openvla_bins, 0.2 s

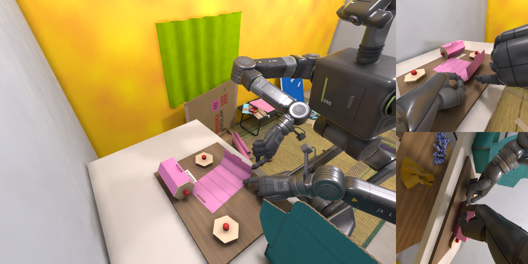R 200 80 723, -75 31 58, -21 72 -66, 0, tips 33 78 95, 29 110 122, 5 40 64, -10 37 59, -22 37 55. L 223 192 667, -8 39 92, 100 2 7, 0, tips 33 -78 95, 27 -103 123, 5 -40 64, -10 -38 59, -21 -38 54. Base. Camera 576, -6 -80 -60

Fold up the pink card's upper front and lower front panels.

126 137 132 128 128 128 0 128 128 128 128 128 128 128 128 128 128 128 128 128 128 128 116 133 119 128 127 127 0 128 128 128 128 130 128 128 128 128 128 128 128 128 128 128 128 128 128
